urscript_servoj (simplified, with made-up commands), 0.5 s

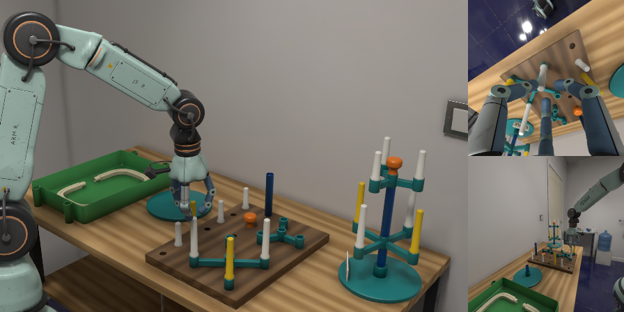R joints 49 2 117 10 52 -62, 252 -292 178, 3 -4 -100, 99 13 3, 30, tips 0 -23 146, 20 12 146, -20 12 146. Torso joints 214. Base. Camera -902 -734 821, 89 26 -38, 29 -96 2
servoj([0.8629, 0.0400, 2.0394, 0.1721, 0.9055, -1.0897])
rq_move(201)
set_thumb([0.000, -0.023, 0.146])
set_index([0.020, 0.012, 0.146])
set_middle([-0.020, 0.012, 0.146])
set_torso([0.214])
set_base([0.000, 0.000, 0.0000])

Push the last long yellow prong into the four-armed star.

servoj([0.6664, 0.1320, 1.8241, 0.1352, 1.0365, -0.8835])
rq_move(197)
set_thumb([0.000, -0.024, 0.146])
set_index([0.021, 0.012, 0.147])
set_middle([-0.021, 0.012, 0.146])
